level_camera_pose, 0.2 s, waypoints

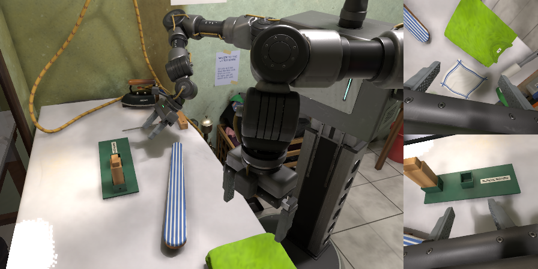R -186 638 941, -67 69 -28, -40 -2 92, 64. L 101 430 373, 0 100 0, 67 0 -74, 110. Base. Camera 763, 1 57 82, 100 -2 0
R453660485433569472460498592064 L525607343500600500567500426110 B500500500

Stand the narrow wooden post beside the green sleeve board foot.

R456660496439571465449498586064 L525608343
